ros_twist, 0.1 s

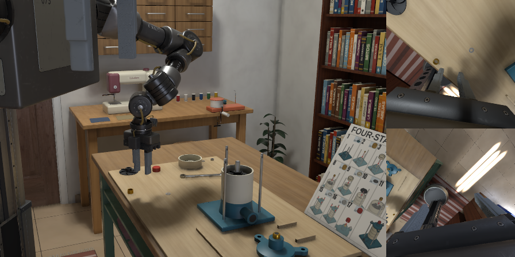R 425 -435 537, 0 0 -100, 0 -100 0, 110. L 188 332 104, 0 0 -100, 93 -36 0, 33. Base. Camera 622 -880 579, -21 94 -26, 98 22 0

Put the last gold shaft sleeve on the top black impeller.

right_twist: {linear: {x: 0.000, y: 0.000, z: 0.000}, angular: {x: 0.00, y: 0.00, z: 0.00}}
right_gripper: {position: 0.110}
left_twist: {linear: {x: -0.100, y: 0.027, z: -0.090}, angular: {x: 0.00, y: 0.00, z: 0.00}}
left_gripper: {position: 0.033}
cmd_vel: {linear: {x: 0.000, y: 0.000}, angular: {z: 0.00}}
